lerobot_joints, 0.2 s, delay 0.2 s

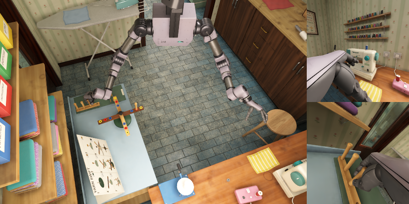R joints 0 35 66 -6 -80 114, 315 -680 71, 1 -12 -99, -43 -90 10, 7, tips 15 37 124, 22 59 125, 5 59 125, -11 40 64, -27 37 58. L joints 8 32 88 -21 -45 98, 589 559 294, 70 5 -71, -29 -89 -35, 96, tips 15 12 123, 26 -105 124, 5 -106 125, -16 -106 122, -40 -102 103. Torso joints 557. Base. Camera 1272 -108 1573, -54 -2 -84, -1 100 -1
{"right_j1.pos": 0.2, "right_j2.pos": 35.1, "right_j3.pos": 65.7, "right_j4.pos": -5.9, "right_j5.pos": -80.3, "right_j6.pos": 113.6, "right_grip.pos": 8, "right_thumb_x.pos": 14.7, "right_thumb_y.pos": 36.6, "right_thumb_z.pos": 124.4, "right_index_x.pos": 21.5, "right_index_y.pos": 59.3, "right_index_z.pos": 125.3, "right_middle_x.pos": 5.0, "right_middle_y.pos": 58.7, "right_middle_z.pos": 124.8, "right_ring_x.pos": -11.4, "right_ring_y.pos": 40.5, "right_ring_z.pos": 63.8, "right_little_x.pos": -27.0, "right_little_y.pos": 37.3, "right_little_z.pos": 57.6, "left_j1.pos": 7.7, "left_j2.pos": 31.5, "left_j3.pos": 87.9, "left_j4.pos": -20.8, "left_j5.pos": -45.2, "left_j6.pos": 98.4, "left_grip.pos": 100, "left_thumb_x.pos": 15.0, "left_thumb_y.pos": 12.0, "left_thumb_z.pos": 123.1, "left_index_x.pos": 25.9, "left_index_y.pos": -105.4, "left_index_z.pos": 124.4, "left_middle_x.pos": 5.0, "left_middle_y.pos": -106.2, "left_middle_z.pos": 125.3, "left_ring_x.pos": -16.1, "left_ring_y.pos": -106.4, "left_ring_z.pos": 121.7, "left_little_x.pos": -39.7, "left_little_y.pos": -102.0, "left_little_z.pos": 103.2, "t1.pos": 557.1, "forward.pos": 0.0, "left.pos": 0.0, "turn_left.pos": 0.0}

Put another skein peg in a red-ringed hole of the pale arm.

{"right_j1.pos": -0.5, "right_j2.pos": 35.4, "right_j3.pos": 66.6, "right_j4.pos": -5.7, "right_j5.pos": -80.2, "right_j6.pos": 113.6, "right_grip.pos": 0, "right_thumb_x.pos": 18.6, "right_thumb_y.pos": 66.7, "right_thumb_z.pos": 110.1, "right_index_x.pos": 20.5, "right_index_y.pos": 42.4, "right_index_z.pos": 118.3, "right_middle_x.pos": 5.0, "right_middle_y.pos": 43.7, "right_middle_z.pos": 117.8, "right_ring_x.pos": -11.4, "right_ring_y.pos": 40.5, "right_ring_z.pos": 59.5, "right_little_x.pos": -27.0, "right_little_y.pos": 37.3, "right_little_z.pos": 54.1, "left_j1.pos": 7.6, "left_j2.pos": 31.5, "left_j3.pos": 87.9, "left_j4.pos": -20.8, "left_j5.pos": -45.2, "left_j6.pos": 98.4, "left_grip.pos": 100, "left_thumb_x.pos": 15.0, "left_thumb_y.pos": 11.9, "left_thumb_z.pos": 123.1, "left_index_x.pos": 25.9, "left_index_y.pos": -105.4, "left_index_z.pos": 124.4, "left_middle_x.pos": 5.0, "left_middle_y.pos": -106.2, "left_middle_z.pos": 125.3, "left_ring_x.pos": -16.1, "left_ring_y.pos": -106.4, "left_ring_z.pos": 121.7, "left_little_x.pos": -39.7, "left_little_y.pos": -102.0, "left_little_z.pos": 103.2, "t1.pos": 557.1, "forward.pos": 0.0, "left.pos": 0.0, "turn_left.pos": 0.0}
